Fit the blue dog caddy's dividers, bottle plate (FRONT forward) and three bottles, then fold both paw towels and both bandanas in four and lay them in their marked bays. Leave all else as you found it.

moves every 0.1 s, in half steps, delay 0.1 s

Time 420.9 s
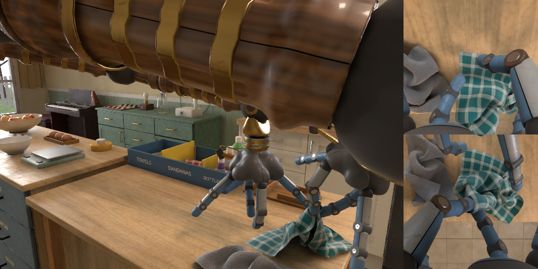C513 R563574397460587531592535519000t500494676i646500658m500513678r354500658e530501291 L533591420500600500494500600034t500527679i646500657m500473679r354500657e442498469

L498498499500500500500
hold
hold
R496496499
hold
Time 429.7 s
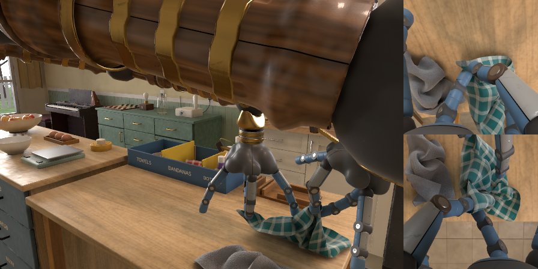C513 R563574397460587530592535519000t500494676i646500658m500513678r354500658e530501291 L529586424500600500510500600000t500508680i615500677m500489680r384500677e439494476

L484476512500504500500
L485480510
L490486508500502500500e499490504
L493490504
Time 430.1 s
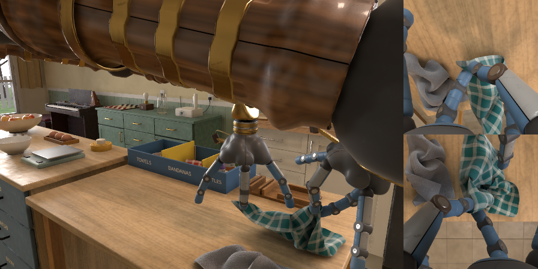C513 R563574397460587530592535519000t500494676i646500658m500513678r354500658e530501291 L527582426500600500512500599000t500508680i615500677m500489680r384500677e438493479

hold
L496496499
hold
hold
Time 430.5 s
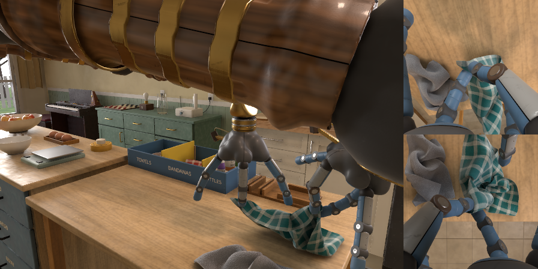C513 R563574397460587530592535519000t500494676i646500658m500513678r354500658e530501291 L526581427500600500512500599000t500508680i615500677m500489680r384500677e438491480

hold
Ri501500498
Ri491500507
Ri486500511
Ri486500510
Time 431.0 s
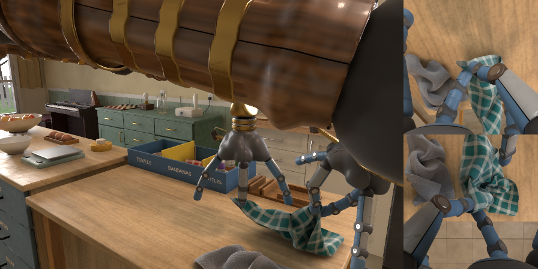C513 R563574397460587530592535519000t500494676i639500663m500513678r354500658e530501291 L526581427500600500512500599000t500508680i615500677m500489680r384500677e438491480

Ri486500510
Ri485500509
Ri485500508
Ri484500508
